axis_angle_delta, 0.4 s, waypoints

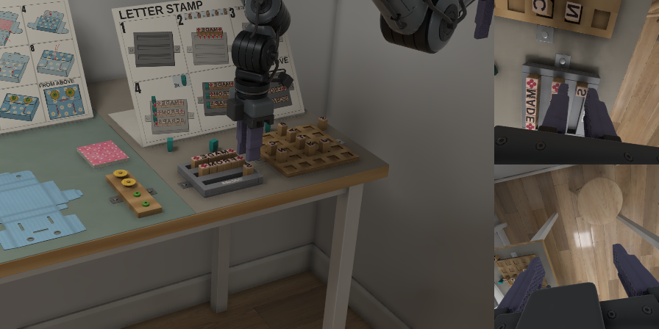R 617 -31 316, 0 0 -100, 0 -100 0, 94. L 227 205 62, 0 0 -100, 0 -100 0, 24. Base. Camera -544 -1035 794, 47 75 -46, 86 -51 5

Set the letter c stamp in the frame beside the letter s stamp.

right position: 0.0 0.0 0.0
left position: 7.8 5.3 -0.2; rotation: 0.44 0.85 0.29 0.2
base: 0.0 0.0 0.0
